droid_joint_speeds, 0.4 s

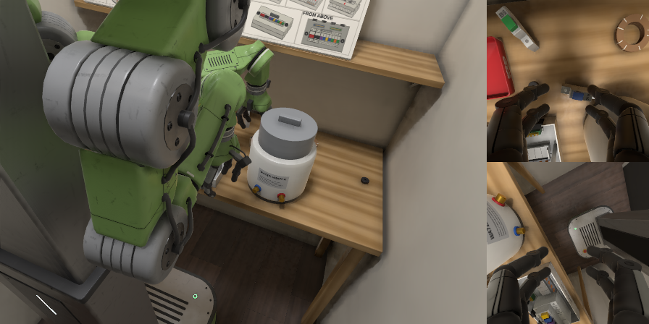R joints -4 -68 44 129 131 133 -22, 196 -191 918, 0 0 -100, -92 38 0, 58, tips 19 -37 146, 18 37 146, -18 37 147, -18 -37 146. L joints -43 26 31 37 144 102 -87, 519 -186 879, 17 -5 -98, -16 -99 3, 58, tips 18 37 146, 18 -36 147, -18 -38 147, -18 38 147. Torso joints 772. Base. Camera -254 -379 1442, 70 20 -68, 35 -93 8

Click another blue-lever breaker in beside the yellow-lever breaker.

[0.00, 0.00, 0.00, 0.00, 0.00, 0.00, 0.00, 0.54, 0.000, 0.000, 0.000, 0.000, 0.000, 0.000, 0.000, 0.000, 0.000, 0.000, 0.000, 0.000, -0.07, 0.39, -0.40, -0.28, 0.13, -0.43, -0.03, 0.54, 0.000, 0.000, 0.000, 0.000, 0.000, 0.000, 0.000, 0.000, 0.000, 0.000, 0.000, 0.000, 0.000, 0.000, 0.000, 0.000]
